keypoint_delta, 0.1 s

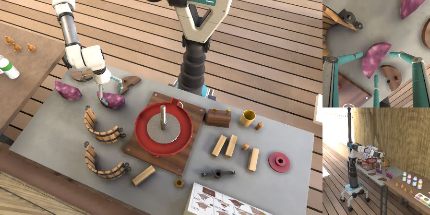R -289 1011 634, 0 100 0, 17 0 99, 94, tips 0 -54 199, 46 27 199, -46 27 199. Base. Camera 1091, -2 88 48, 100 2 0

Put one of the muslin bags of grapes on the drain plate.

R500512500498500496502500505t500500500i500500500m500500500 B500500500
